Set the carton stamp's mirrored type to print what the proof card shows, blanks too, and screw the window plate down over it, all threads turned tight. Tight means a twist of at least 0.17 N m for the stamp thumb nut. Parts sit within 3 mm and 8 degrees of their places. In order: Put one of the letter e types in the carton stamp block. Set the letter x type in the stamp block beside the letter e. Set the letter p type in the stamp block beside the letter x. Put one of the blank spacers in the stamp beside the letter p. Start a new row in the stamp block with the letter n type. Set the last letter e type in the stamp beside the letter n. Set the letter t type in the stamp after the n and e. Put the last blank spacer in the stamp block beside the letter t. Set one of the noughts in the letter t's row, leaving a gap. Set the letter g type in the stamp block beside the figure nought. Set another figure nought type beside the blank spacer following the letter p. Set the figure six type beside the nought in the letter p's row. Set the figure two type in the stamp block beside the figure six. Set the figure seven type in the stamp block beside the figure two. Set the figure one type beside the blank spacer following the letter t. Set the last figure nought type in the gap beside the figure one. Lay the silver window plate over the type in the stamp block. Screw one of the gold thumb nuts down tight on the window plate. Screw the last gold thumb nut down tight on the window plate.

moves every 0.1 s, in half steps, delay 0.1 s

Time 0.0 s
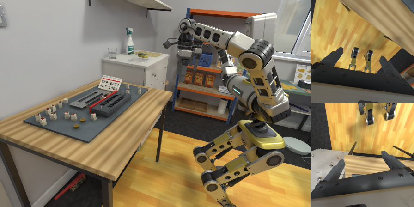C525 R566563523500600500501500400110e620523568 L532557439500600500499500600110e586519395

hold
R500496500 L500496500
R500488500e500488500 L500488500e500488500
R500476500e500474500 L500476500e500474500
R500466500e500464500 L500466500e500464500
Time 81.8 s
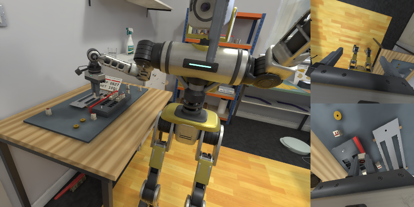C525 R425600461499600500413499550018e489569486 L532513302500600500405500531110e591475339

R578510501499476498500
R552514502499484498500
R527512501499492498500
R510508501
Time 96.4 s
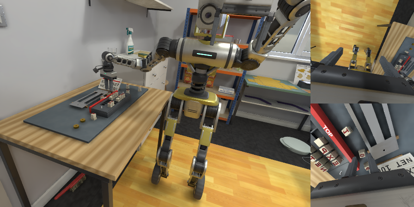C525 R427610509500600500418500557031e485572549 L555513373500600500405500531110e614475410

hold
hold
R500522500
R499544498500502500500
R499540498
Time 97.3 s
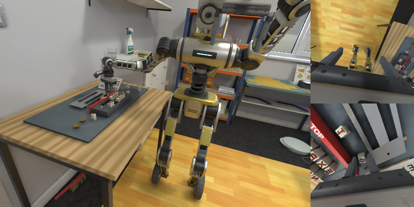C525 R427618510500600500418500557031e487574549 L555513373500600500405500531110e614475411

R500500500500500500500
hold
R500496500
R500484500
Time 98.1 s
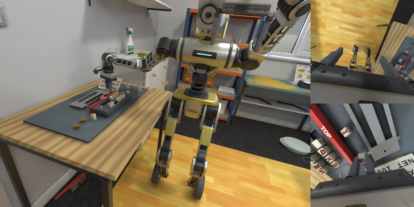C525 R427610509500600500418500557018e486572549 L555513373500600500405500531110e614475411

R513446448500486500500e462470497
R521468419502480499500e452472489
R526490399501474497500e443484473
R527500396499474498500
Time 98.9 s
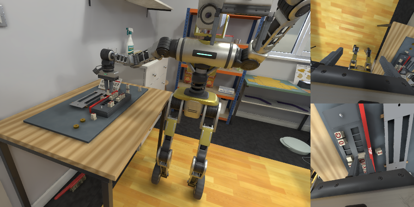C525 R436602478500600500405500532018e467565541 L555513373500600500405500531110e614475411

R501504494
hold
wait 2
R500506500
R500510500500498500500
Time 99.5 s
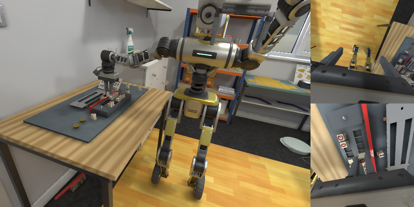C525 R436602476500600500405500531018e466565540 L555513373500600500405500531110e614475411

R500512500
R500512500
R498510501
R497510499
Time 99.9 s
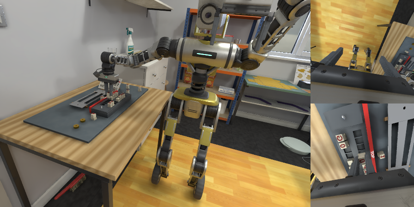C525 R436605476500600500405500530018e467565540 L555513373500600500405500531110e614475411

R500512500
R500512500500498500500
R500512500
R500510500
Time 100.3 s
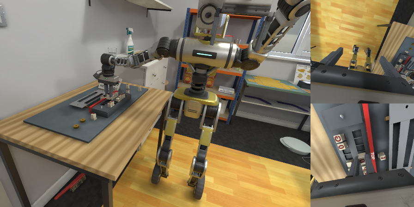C525 R436607476500600500405500530018e467565540 L555513373500600500405500531110e614475411

R500510500
R500512500
R500512500
R500510500
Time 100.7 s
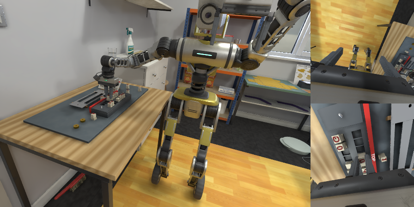C525 R436610476500600500405500530018e467566541 L555513373500600500405500531110e614475411

R500510500
hold
hold
hold
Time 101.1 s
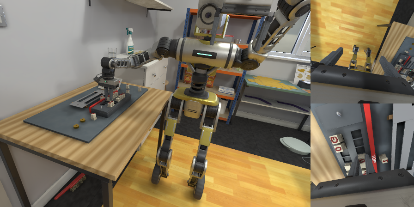C525 R436612476500600500405500530018e468566541 L555513373500600500405500531110e614475411

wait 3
R501500497
hold
hold
R499500498499500498510
R499500498499500498509
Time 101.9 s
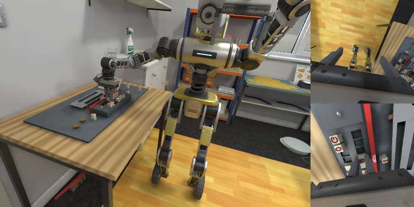C525 R436612476500600500405500530018e468566541 L555513373500600500405500531110e614475411

R499500498500500500500
hold
R500496500
R501480502
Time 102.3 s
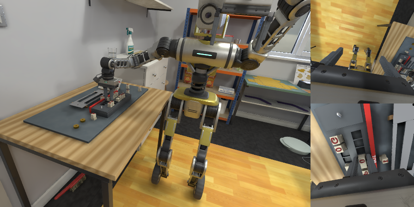C525 R436612476500600500405500530027e467566540 L555513373500600500405500531110e614475411

R499468503500504500500
R498468508500516500500
R500476514500532500504
R499488527500552500500e514496517
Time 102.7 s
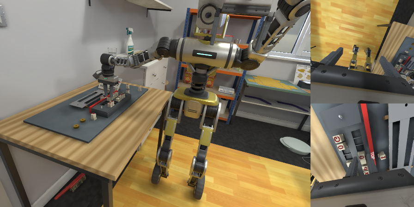C525 R436606477500600500406500535027e467565540 L555513373500600500405500531110e614475411

R498496537500568500500e523496523
R499500542500580500500
R498500544500584500500
R498500544500586500500e532508519
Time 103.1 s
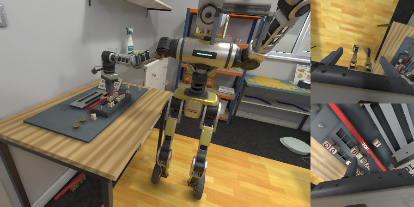C525 R436604483500600500428500569031e472567544 L555513373500600500405500531110e614475411

R499500546502588499500e529500522
R498500544502588499500
R498502544500586500500e533516510
R497502545501586502500e528500517
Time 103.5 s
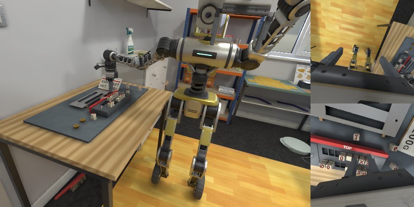C525 R435604494500600500494500600031e479569548 L555513373500600500405500531110e614475411

R498500547503586501500e526502514
R498500544502586499500e528512506
R498500544500588500500e527502511
R498500544500588500500e525500512
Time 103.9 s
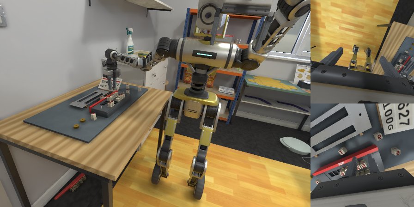C525 R435605504500600500556500583031e486571550 L555513373500600500405500531110e614475411

R499500546500586500500e526506507
R498500544500586500500e523498509
R497502543502586499500e522502507
R498510540502578499500
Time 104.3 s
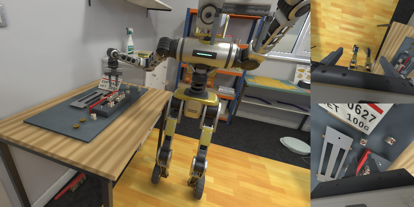C525 R434605514500600500595500530031e492571553 L555513373500600500405500531110e614475411

R499520534500564500500
R499528524500544500500
R499528513500526500500
R499516506500512500500
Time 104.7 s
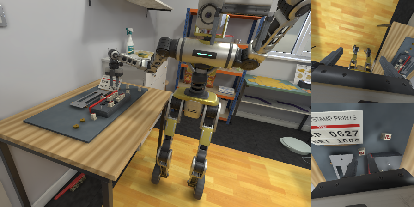C525 R434608521500600500599500485031e496575552 L555513373500600500405500531110e614475411

hold
R500500500
hold
R500504500
R500522500501500502500
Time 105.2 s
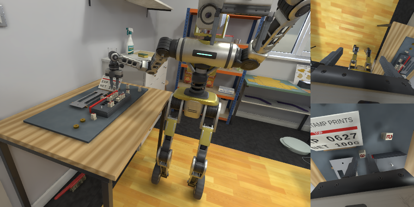C525 R434611522500600500597500476031e497576551 L555513373500600500405500531110e614475411

R500536500501502502500
R502534499
R500524500
R500514500
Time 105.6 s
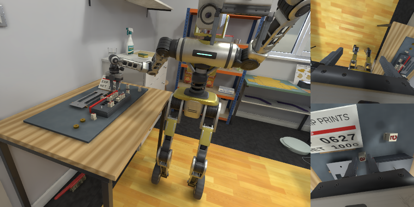C525 R434617522500600500597500476031e499577550 L555513373500600500405500531110e614475411

R500506500500500500483
hold
hold
hold
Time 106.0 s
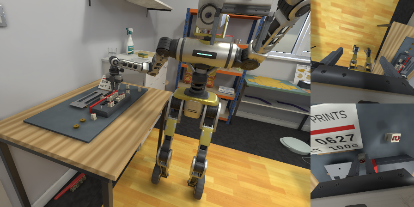C525 R434618522500600500597500476017e499578550 L555513373500600500405500531110e614475411

R500496500
R500484500
R500466500
R500446500500498500500
R501432497502492499500e477466520
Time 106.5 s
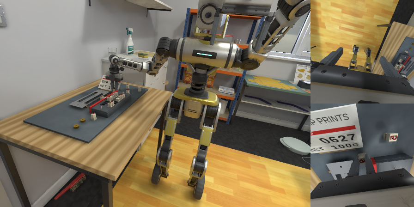C525 R434616522500600500597500476017e498577551 L555513373500600500405500531110e614475411

R501434487502480499500e472452526
R499448477499464498500e471460517
R500470467499444498500
R501490458500428500500
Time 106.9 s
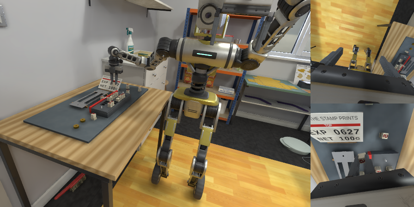C525 R434602520500600501599501487017e493569555 L555513373500600500405500531110e614475411

R501498454500418500500
R501500451499416498500e471490493
R500500450499416498500e469494489
R498500451498416501500
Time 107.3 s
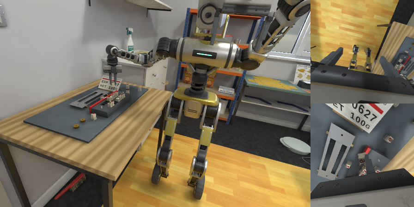C525 R434600510500600501587499549017e487565554 L555513373500600500405500531110e614475411

R498500451498414501500
R500500450500414500500
R501500451500416500500
R501500451500416500500
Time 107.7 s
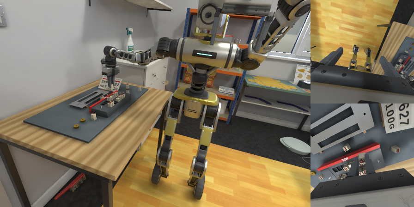C525 R434600499500600501540499592017e479561552 L555513373500600500405500531110e614475411

R501500451500414500500e463488481
R500500450499414498500e464492478
R500500450497416499500e467502472
R500500452498416501500e468502471
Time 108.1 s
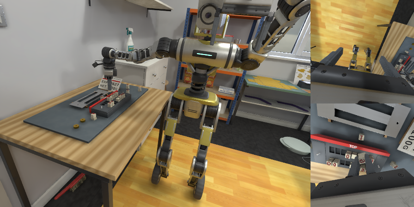C525 R434600489500600501484499599017e471558548 L555513373500600500405500531110e614475411

R500500452500414500500
R500500452500416500500
R500502457500426500500
R500506464499438498500e478502474
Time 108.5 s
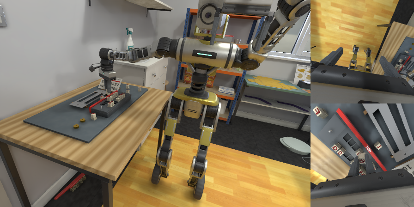C525 R434600477500600501422500563017e463556542 L555513373500600500405500531110e614475411

R501510476499456498500e488510482
R500512486498474501500
R500508493498488501500
hold
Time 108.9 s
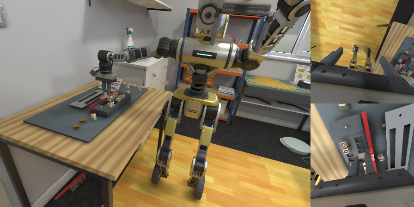C525 R434602471500600500405500533017e459556538 L555513373500600500405500531110e614475411

R500500500500500500500
hold
R500502500
R500506500
R500510500
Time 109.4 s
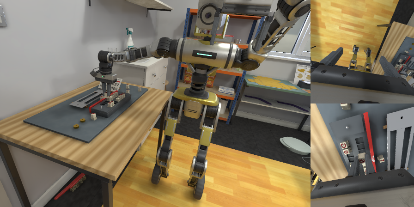C525 R434603471500600500405500531017e459555538 L555513373500600500405500531110e614475411

R500512500
R500510500
R500510500
R500512500
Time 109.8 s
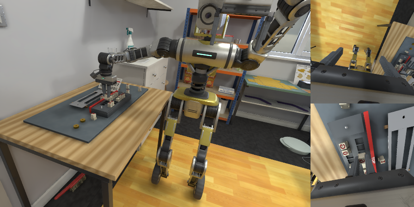C525 R434605471500600500405500531017e459556538 L555513373500600500405500531110e614475411

R500512500
R500510500
R500510500
R500512500
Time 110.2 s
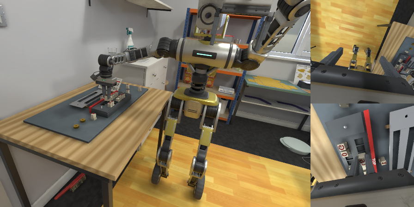C525 R434608471500600500405500531017e460556538 L555513373500600500405500531110e614475411

R500512500
R500510500
R500510500
R500512500
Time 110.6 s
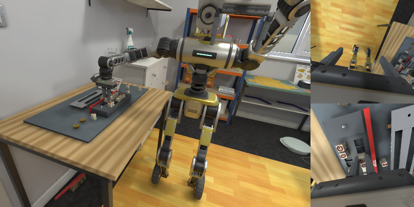C525 R434610471500600500405500531017e460556538 L555513373500600500405500531110e614475411

R500512500
hold
hold
hold
R500500500500500500510
R500500500500500500509
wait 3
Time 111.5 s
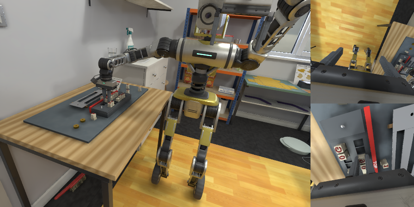C525 R434612471500600500405500531017e460556539 L555513373500600500405500531110e614475411

hold
hold
hold
R500492500
R500478500
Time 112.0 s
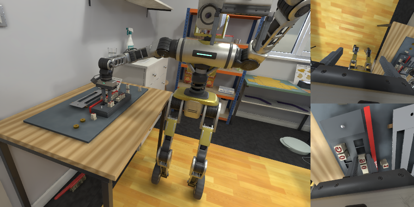C525 R434612471500600500405500531026e460556539 L555513373500600500405500531110e614475411

R501462509500498500500
R499444524
R498442547502496499504
R498456573502494499500
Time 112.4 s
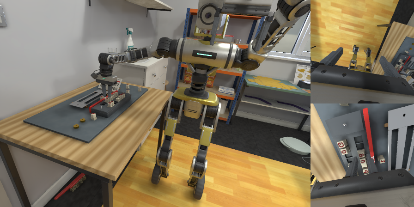C525 R434604473500600500405500530026e461557540 L555513373500600500405500531110e614475411

R498474595500492500500
R498488609500490500500
R496498618502490499500
R498502619502490499500
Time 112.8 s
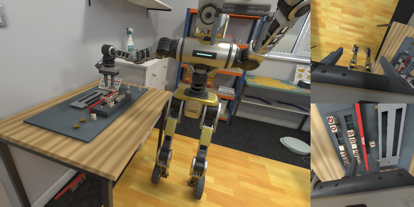C525 R434597490500600499403500525030e474560550 L555513373500600500405500531110e614475411

R498500619503490501500e575506534
R498500619501490502500e568510522
R498502619500490500500e559500521
R498500619502490499500e550486522
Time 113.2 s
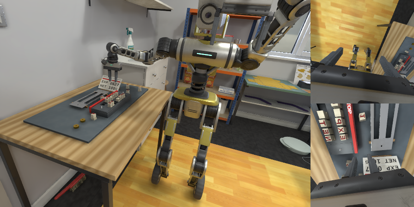C525 R433597516500600500402500518030e491561558 L555513373500600500405500531110e614475411

R496500618503490501500e541498511
R496502618501490502500e532504505
R496512618500490500500e526496507
R496526618502490499500e514506500
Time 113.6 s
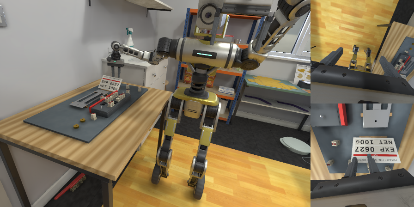C525 R433597545500600500400500510030e501560561 L555513373500600500405500531110e614475411

R496540610502492499500e507514496
R496552596501492502500e499520491
R497550572501494502500e494524487
R498538544e493518490
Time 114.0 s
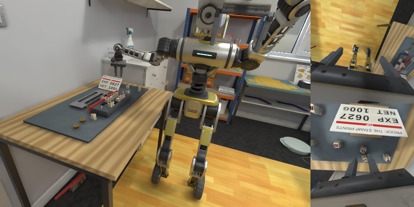C525 R432605569500600500400500503030e502562561 L555513373500600500405500531110e614475411

R497524524503498501500
hold
hold
R499500498500500500500
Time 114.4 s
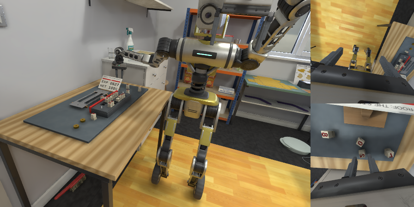C525 R432610576500600500400500501030e502564559 L555513373500600500405500531110e614475411

hold
hold
R499520498500502500500
R501538497
R502536499500502500500
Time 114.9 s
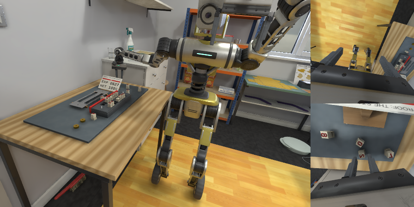C525 R432612576500600500400500502030e501565559 L555513373500600500405500531110e614475411

R501524502
R500514500
R500506500500500500483
R500502500
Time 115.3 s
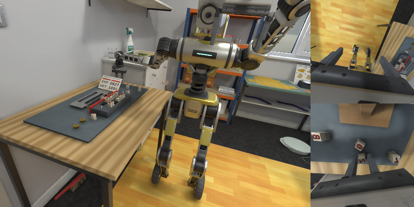C525 R432618576500600500400500503030e502567558 L555513373500600500405500531110e614475411

hold
hold
R500498500
R500490500
R500476500
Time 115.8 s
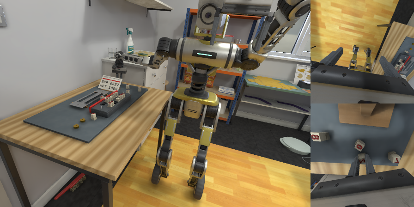C525 R432618576500600500400500503018e502567558 L555513373500600500405500531110e614475411

R501454497
R499436491e498484508
R500426471500502500500e497486507
R500424450500504500500e496488505
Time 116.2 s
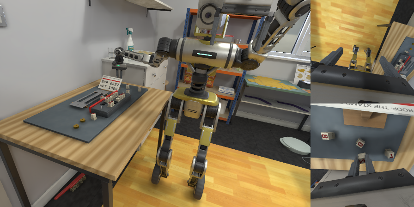C525 R432609575500600501400500503018e502564560 L555513373500600500405500531110e614475411

R501434422499506498500e493496500
R500448399497508499500e484506494
R500468387499508498500e478518486
R501486382499510498500e473522482
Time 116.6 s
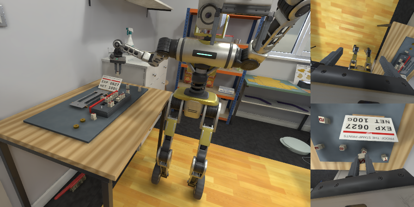C525 R432594559500600501400500507018e500563560 L555513373500600500405500531110e614475411

R500498380499510498500e471514486
R500500380498508501500e465506487
R501502379498508501500e458504484
R500502377497510499500e450502478
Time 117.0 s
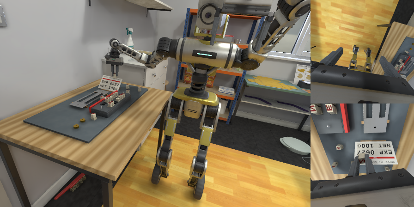C525 R432592533500600501401500514018e494566557 L555513373500600500405500531110e614475411

R500500377499510498500e439498473
R499500379500508500500e432480478
R501502379498508501500e429476473
R501502379497510499500
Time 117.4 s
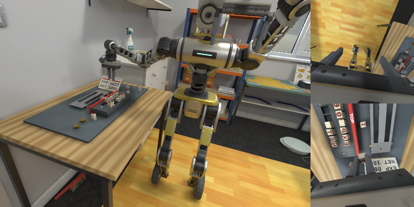C525 R432592507500600501402500521018e481564552 L555513373500600500405500531110e614475411

R500504380497510499500
R498512381497508499500
R500528395498508501500
R501540411498506501500
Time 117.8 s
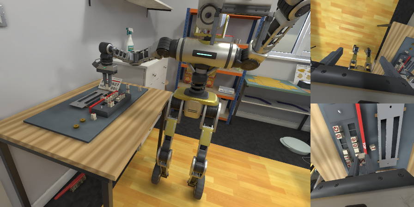C525 R433594481500600501404500527018e465561541 L555513373500600500405500531110e614475411

R500540438497504499500
R499532462497504499500
R498518482
hold
